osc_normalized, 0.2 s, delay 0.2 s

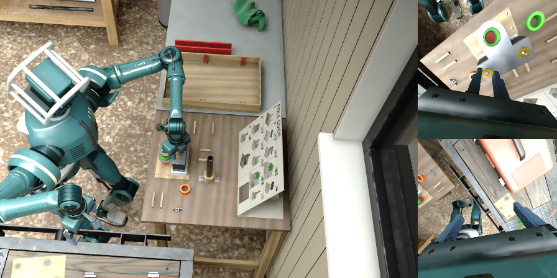R 342 -338 411, 0 0 -100, 0 -100 0, 110. L 425 164 143, -1 0 -100, 42 91 -1, 24. Base. Camera 895 -753 1871, -18 51 -84, 92 39 4

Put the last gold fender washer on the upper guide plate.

[0.000, 0.000, 0.000, 0.000, 0.000, 0.000, -1.00, 0.011, 0.005, -0.026, 0.000, 0.000, 0.000, 0.79, 0.000, 0.000, 0.000]
